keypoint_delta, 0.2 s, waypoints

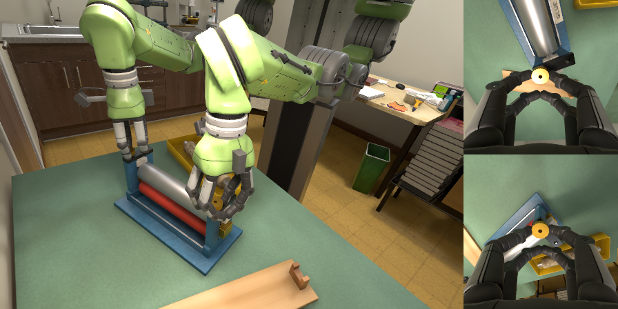R -183 317 475, 7 100 2, -27 0 96, 21, tips 18 -19 146, 18 18 146, -18 6 142, -18 -4 142. L 15 317 313, 4 100 -5, 85 0 52, 22, tips 18 18 146, 18 -20 147, -18 -7 143, -18 6 143. Base. Camera 1336, 6 54 84, 99 -11 0

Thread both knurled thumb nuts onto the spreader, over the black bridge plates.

R499500496483500506519500479t501520491i499473488m500485493r500514492 L496501500484499475500499517t500490496i501514496m500502499r500498499 B500500500
